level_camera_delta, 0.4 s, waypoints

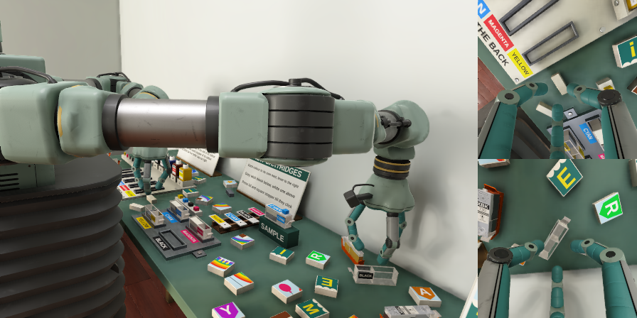R 282 323 594, 0 100 0, 3 0 100, 45, tips 0 -30 147, 26 15 147, -26 15 147. L -236 341 926, -5 100 7, 83 1 56, 33, tips 0 24 147, 21 -12 147, -21 -12 146. Base. Camera 390, 1 26 97, 100 -5 0

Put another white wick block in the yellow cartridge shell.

R500500500500500500499t500500500i500500500m500500500 L499534501500498499501t500500500i500500500m500500500 B500500500
